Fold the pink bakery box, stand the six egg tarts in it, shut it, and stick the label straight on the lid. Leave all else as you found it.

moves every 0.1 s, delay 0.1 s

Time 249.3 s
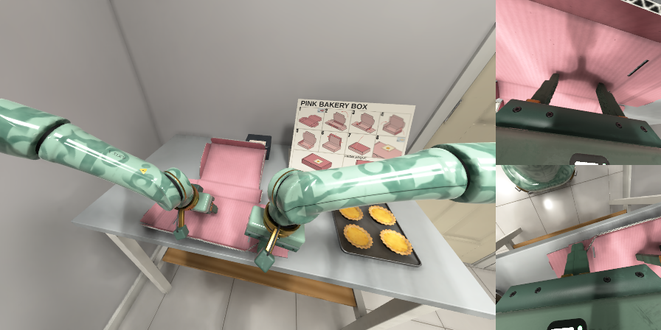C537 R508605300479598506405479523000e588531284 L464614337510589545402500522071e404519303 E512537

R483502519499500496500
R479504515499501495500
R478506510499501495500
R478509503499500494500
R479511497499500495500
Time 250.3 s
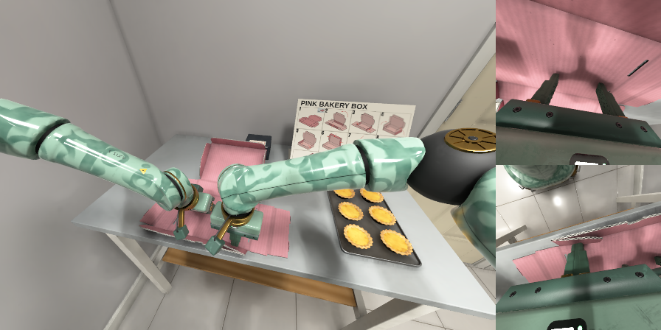C537 R492611306492600503403491524000e564532290 L464614337510589545402500522071e404519303 E512537

R529480508501500506500
R534476498501500508500
R535476493501500507512
R533479497
R535488508499500498529
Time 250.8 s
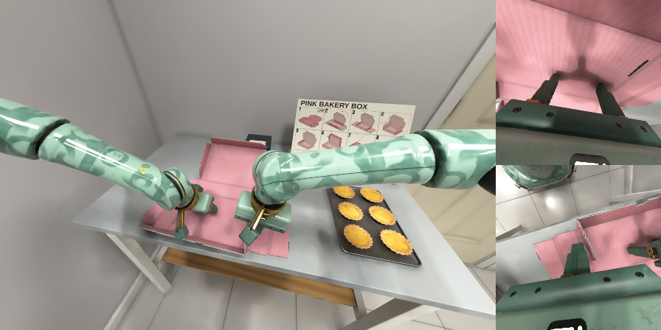C537 R506601306482598505405481524011e583528285 L464614337510589545402500522071e404519303 E512537

R539502522498500494500
R539515528498500492516
R532523525498500493500
R521529517499500495500
R510534509
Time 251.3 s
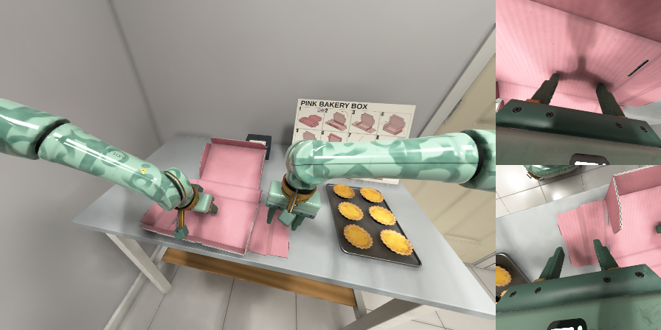C537 R524603315489599503404489524055e592529281 L464614337510589545402500522071e404519303 E512537

R502531503
R499521501
R499512501
R500508501
R500505501
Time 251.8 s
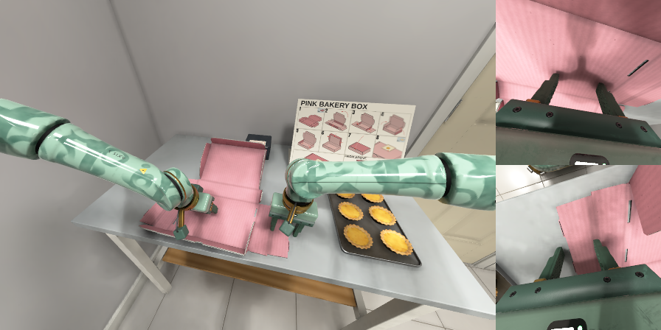C537 R527615317491600503403491524055e592537283 L464614337510589545402500522071e404519303 E512537

hold
hold
R495505502
R491504503
R489504504
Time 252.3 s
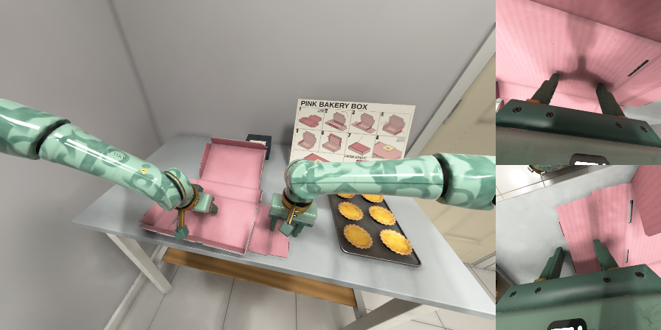C537 R527616317493600503403492524056e591537283 L464614337510589545402500522071e404520303 E512537

R489504504
R491503504
R493502503
R494499503
R494494503
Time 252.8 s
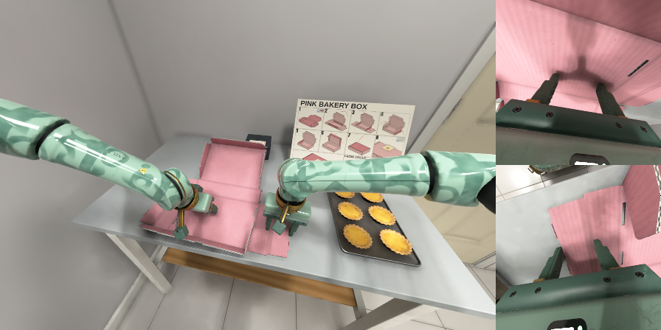C537 R524616318494600502403493524057e588537285 L464614337510589545402500522071e404519303 E512537

R492489503
R490486503
R487485504
R484485504
R483486504
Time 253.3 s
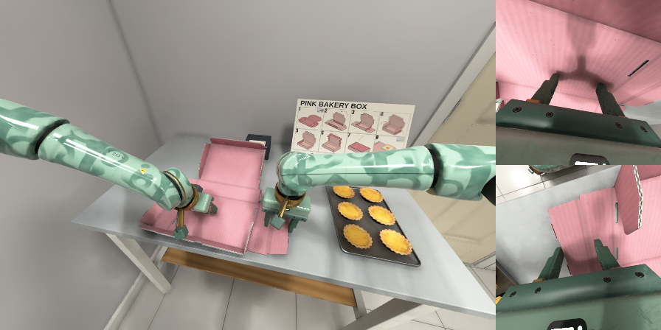C537 R522610318494600502403493524058e587534285 L464614337510589545402500522071e403519303 E512537

R484490504
R488496503
hold
hold
hold
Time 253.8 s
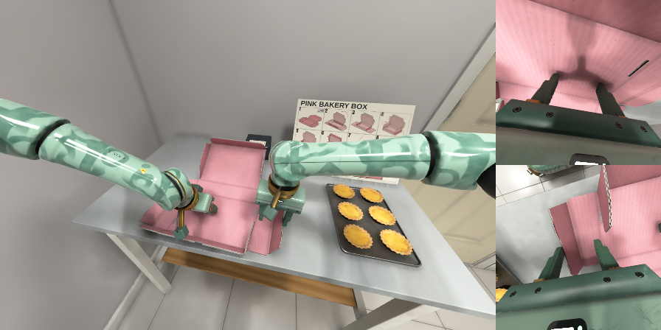C537 R518605319493600503403493524057e584531285 L464614337510589545402500522071e404519303 E512537

hold
R506512499
R515521497
R515526497
R508522499
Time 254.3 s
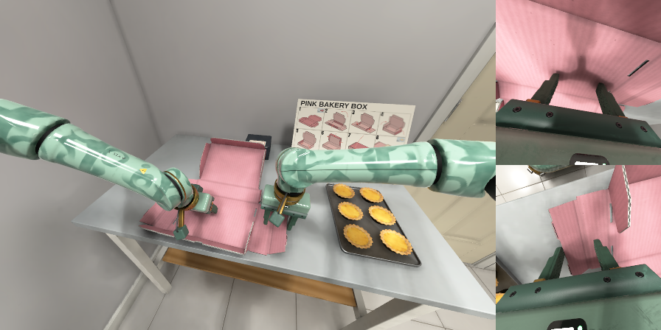C537 R522610318493600503403492524056e587533285 L464614337510589545402500522071e404519303 E512537

R500509501
R492496502
R487487504
R483484504
R478483506
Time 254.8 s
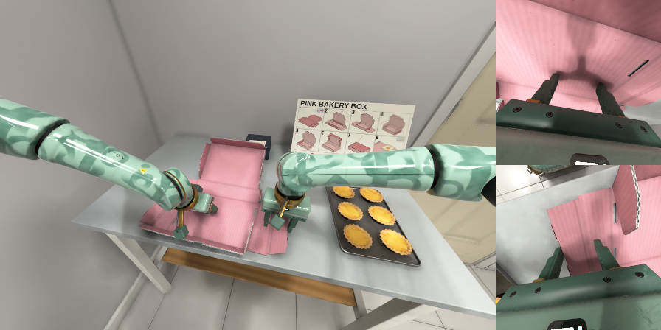C537 R521610318493600503403492524057e587535285 L464614337510589545402500522071e404519303 E512537

R474484506
R474483507
R473483507500500502494
R473484507500500503500
R472485507501500504491
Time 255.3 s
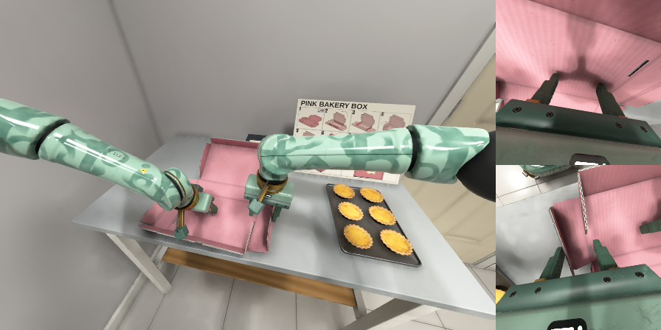C537 R510601321491600503403491524050e578530287 L464614337510589545402500522071e404519303 E512537

R471487508501500505500
R471491507501500505500
R481496505
R492499503500500502500
hold
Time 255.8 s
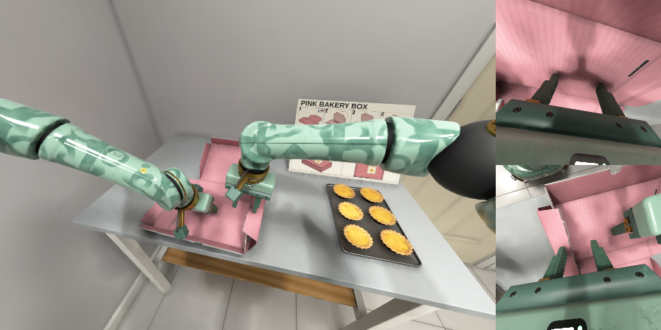C537 R498596324486599504404485524045e570529288 L464614337510589545402500522071e404519303 E512537

R500501501500500501500
hold
hold
R521497497
R540492492
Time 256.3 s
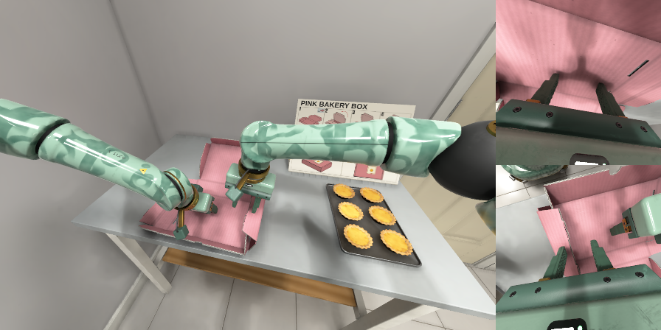C537 R499596323485599504404484524045e570529288 L464614337510589545402500522071e404519303 E512537

R542489491500500500503
R526490494499500498510 L499509501498501500495
R492493502499500496500 L498494503497501499500
R462499509498500494507 L495477507494501499485e490486488
R450509510498500493500 L491459515492502498500e486479481
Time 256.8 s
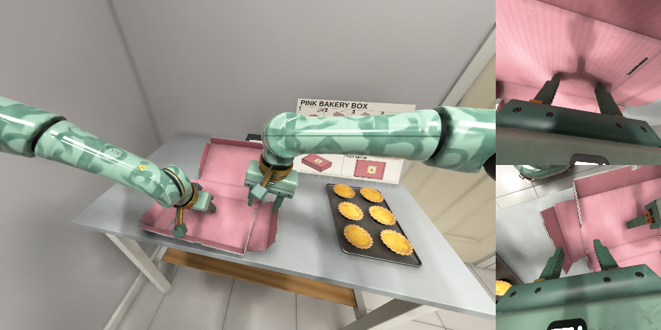C538 R508592320488599504404487524062e580525284 L463612337510590542402501522054e403518301 E512537

R454520507499500493508 L488453519489502498487e486478480
R465536506499500494500 L487458524487502498500e491488487
R473545506499500494500 L486466529487502498487
R485533504 L481479535487502497500
R494513501 L478489540487502497487
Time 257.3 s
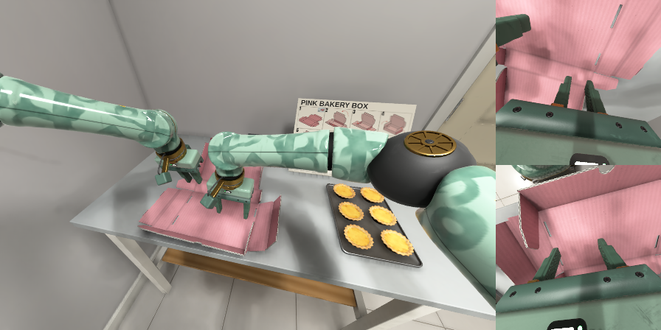C538 R488606324500600500403500524070e552533289 L457592349515596523403509524027e398511294 E512537

R500502500 L476499543486502498500
L476506545487502498487
L478513541488502498500e529534528
L481517535489502498500e532543527
L487515522492501499500e526536519
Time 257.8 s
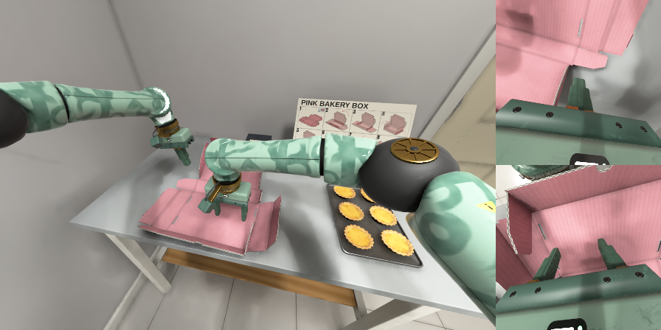C538 R488608324500600501403499524070e550535289 L445594371519598498405519525000e407522304 E512537

L494508509e514517509
hold
L500499500
hold
hold
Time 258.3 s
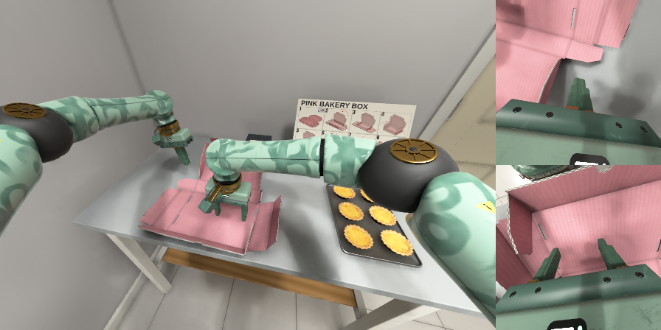C537 R488608325500600501403499524070e550536289 L443597376520598493405521524000e414532310 E512537

hold
hold
R500499498 L499499499
hold
L500499499
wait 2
R499510501 L499515497
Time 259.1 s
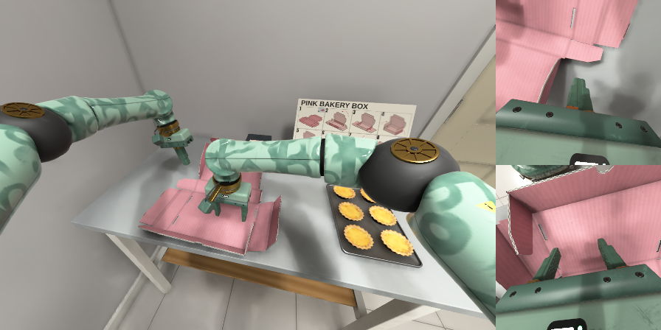C537 R488608324500600501403499524070e550535289 L443597376520598494405521524000e414531310 E512537

R498520502 L498531496
R498520501 L498539496e500513502
R500512501 L500535497e505507502
R500508499 L499521493e500500500
R500508499 L498507488e489496495
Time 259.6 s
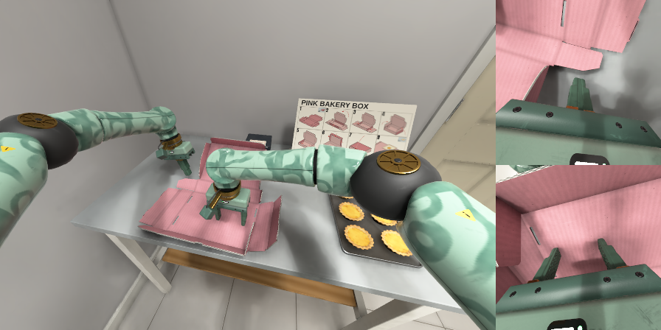C538 R488615325500600501403500524070e548540289 L442611374520598493405521524000e414536310 E512537

L498494486e481492490
L501486486
R500506499 L505483484
L507484481
R499506499500500500500 L506488477
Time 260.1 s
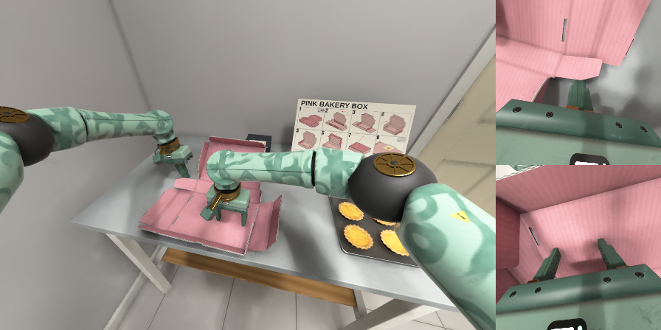C537 R488616325500600501403500524070e548541289 L442608368520598494405521524000e407531307 E512537

L505492476
L509494479500500501500
L514496482500500503500
R500506499 L519500485501500504500
L520505488501500505500
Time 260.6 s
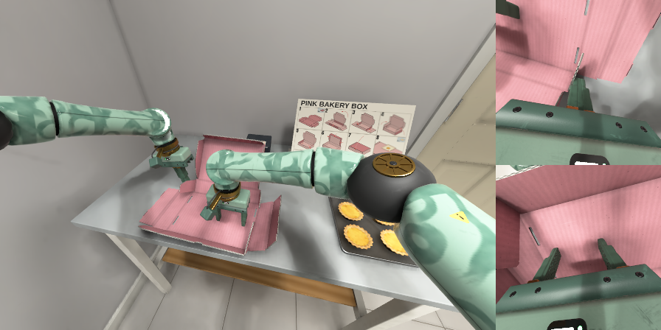C537 R488616326500600501403500524070e548541289 L447604357518598495405519524000e402524302 E512537

L521509493501500506500
L521511498501500506500
L519514502
L514514505500501501500e512512509
L508509504
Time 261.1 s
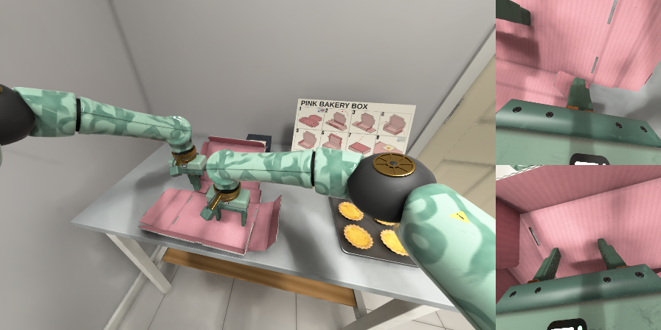C537 R488616326500600501403500524070e547541289 L457609354509600497403509524000e410521306 E512537

L501501501500500500500
L490488498500500498500e485499493
L479479497499500496500e473497486
L470475503499500494500e470499484
L467475510498500492500
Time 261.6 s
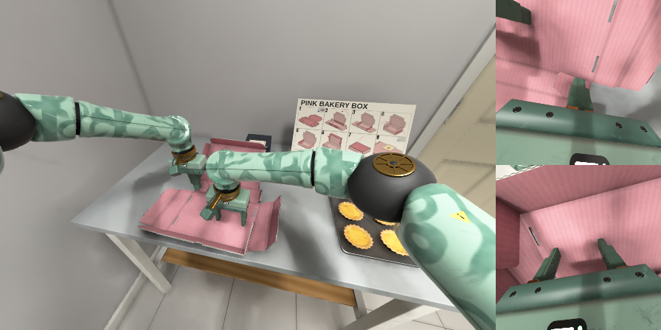C537 R488615325500600501403500524070e548541289 L455607354511599496404512525000e406523305 E512537

L470474508498500493500
L475474498499500496500
L480482478
L481493461
L482500451499500500500
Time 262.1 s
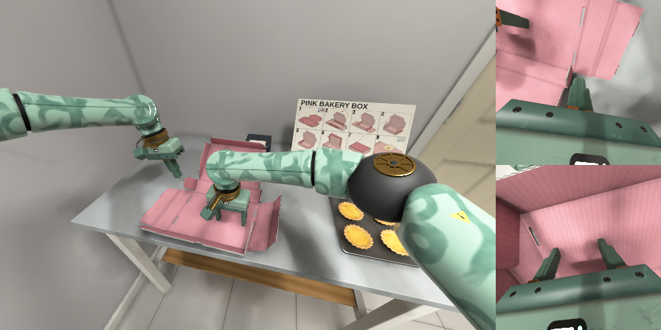C537 R487615325500600501403500524070e547541289 L441594353520598494405521524000e394522296 E512537

L482502449e463509463
L482501449
L482501449
L482501449
L483503450
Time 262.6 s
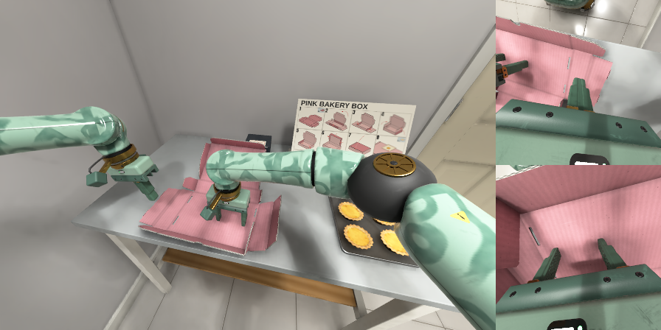C537 R488615326500600501403500524070e548541289 L432594328521598495405521524000e374527276 E512537

L485507456
L488514465
L493525480
L498533493
L500532502
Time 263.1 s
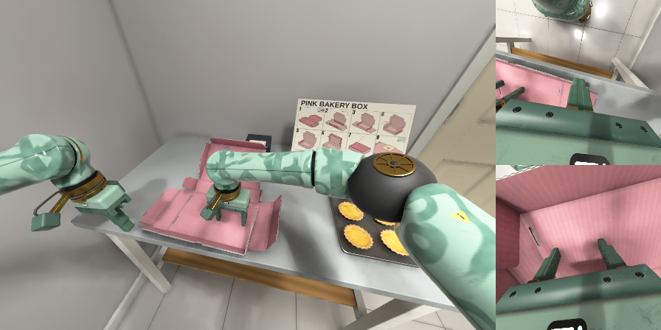C537 R488615326500600501403500524070e548541290 L425600308521598494406522525000e365548258 E512537

L501523507
L504508512
L507496515
L511489517
L515487517
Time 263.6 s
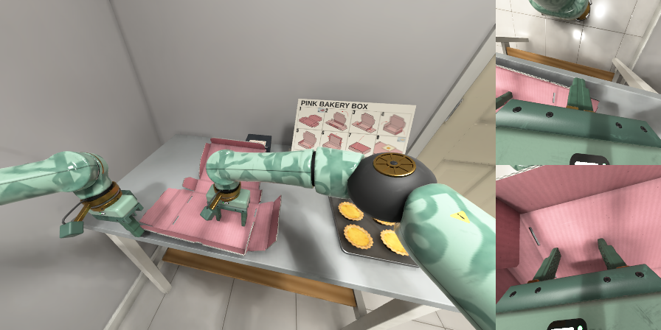C537 R488615325500600501403500524070e548541289 L427608312520598493405521525000e367540264 E512537

L516491519e514474524
L517496520e517479526
L520499517501500501500e519480526
L523499513501500503500e521480526
L524501506502500504500
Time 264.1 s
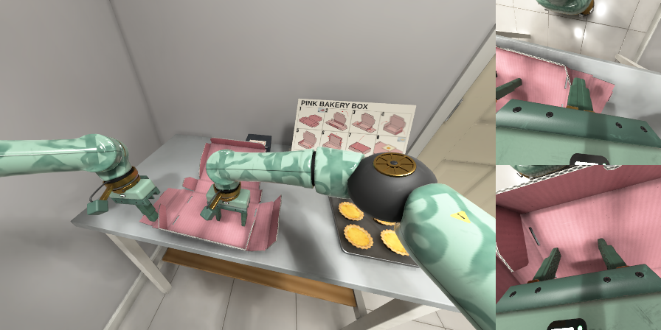C537 R488615325500600501403500524070e548541289 L435604321519598494405520525000e375526277 E512537

L524504501502500505500
L523508494502500505500
L520510489501500505500
L514511485501500504500
L509510485
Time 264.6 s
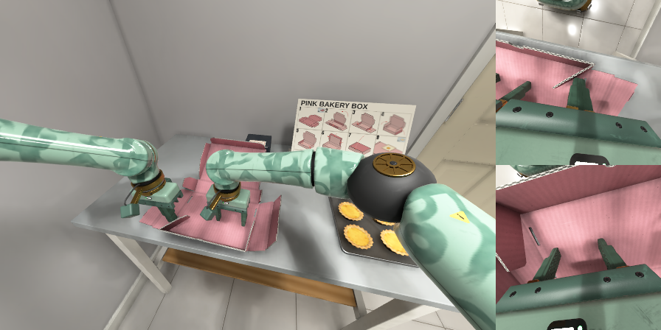C537 R488615325500600501403500524070e547541289 L447607320510599496404511525000e387518289 E512537

L505506490
L501501497
L492491510499500498500
L482482519499500496500
L472476517498500493500e470513472
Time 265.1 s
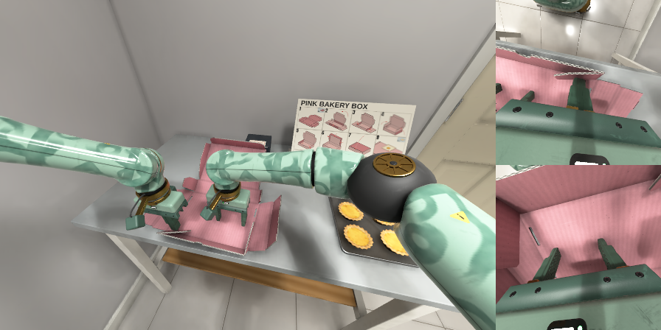C537 R487615325500600501403500524070e547541289 L448609318509600496404510525000e388518289 E512537

L465475510498499492512
L466477510
L470482516500500500536
L474496531501501504500
L477510542501500507516
